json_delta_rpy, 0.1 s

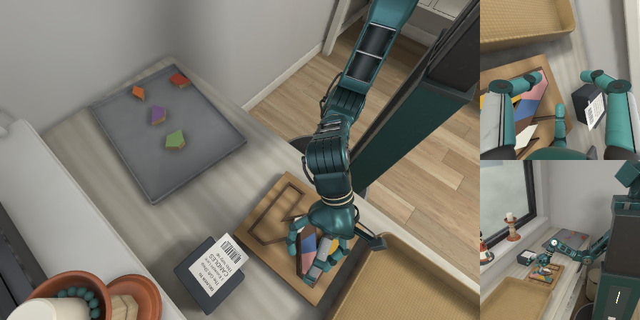R -45 580 101, -10 74 -67, 82 45 37, 72, tips 0 -42 153, 40 23 153, -39 22 152. Base. Camera 48 712 677, 26 -40 -88, -84 -55 0

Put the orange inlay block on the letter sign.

{"arm": {"position": {"x": 24.9, "y": 6.0, "z": 3.1}, "rotation": {"roll": 0.2, "pitch": -0.1, "yaw": -2.4}}}
